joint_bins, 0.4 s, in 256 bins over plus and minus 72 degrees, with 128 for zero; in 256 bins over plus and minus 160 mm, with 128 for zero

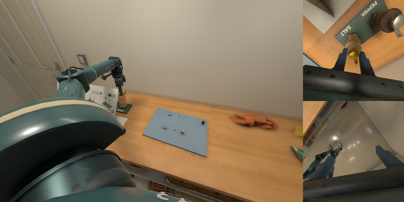R joints 134 4 110 78 41 82 110, 390 -546 1254, 0 0 -100, 0 -100 0, 110. L joints 67 78 -67 49 -94 87 127, 381 696 1028, 0 1 -100, 39 92 1, 31. Torso joints 503. Base. Head 47 37. Camera 89 64 1446, 55 58 -60, 73 -68 0

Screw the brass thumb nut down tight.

128 128 128 128 128 128 128 255 132 128 121 128 130 126 110 39 128 128 128 128 128 128
